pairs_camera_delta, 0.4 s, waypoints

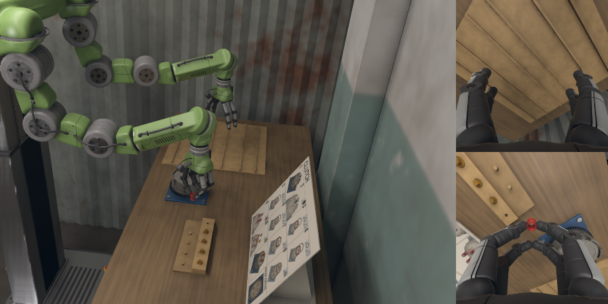R -101 126 1476, -8 86 51, -77 -38 51, 12, tips 19 -14 146, 18 13 146, -18 7 144, -18 -7 144. L -30 -141 1897, -8 86 51, -64 -44 63, 126, tips 18 76 146, 18 -76 146, -18 -71 147, -18 72 147. Base. Camera 975, 8 -86 -51

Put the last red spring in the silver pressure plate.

R: position x=+5 y=-27 z=+29 rotation rx=-2.3 ry=+26.8 rz=+16.0 grip=-12 thumb thumb_x=+0 thumb_y=+6 thumb_z=-2 index index_x=+0 index_y=-9 index_z=-4 middle middle_x=+0 middle_y=-2 middle_z=-1 ring ring_x=+0 ring_y=+2 ring_z=-1 | L: position x=+0 y=+0 z=+0 thumb thumb_x=+0 thumb_y=+0 thumb_z=+0 index index_x=+0 index_y=-1 index_z=-1 middle middle_x=+0 middle_y=+0 middle_z=+0 ring ring_x=+0 ring_y=+0 ring_z=+0 | base forward=+0 left=+0 turn_left=+0.0
